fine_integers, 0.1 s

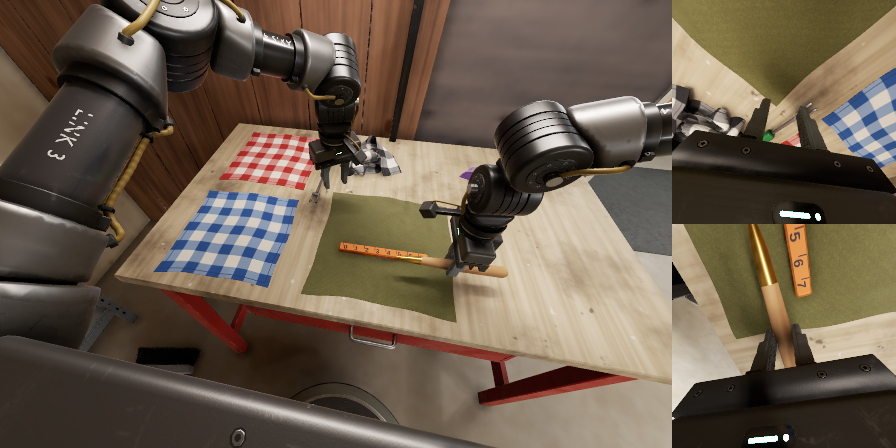R 437 -172 879, 0 0 -100, 100 1 0, 22. L 622 109 903, 7 0 -100, -54 84 -3, 38. Base. Camera 126 14 1339, 63 12 -77, 18 -98 0
43673,-17185,87874,22092,22310,-18,2228,62216,10901,90253,-8705,29482,-251,3796,0,0,0

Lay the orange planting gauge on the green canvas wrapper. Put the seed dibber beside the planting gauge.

43572,-13856,87457,22088,22316,-8,1401,65101,12862,90033,-6455,29885,-218,3796,-11,0,-1
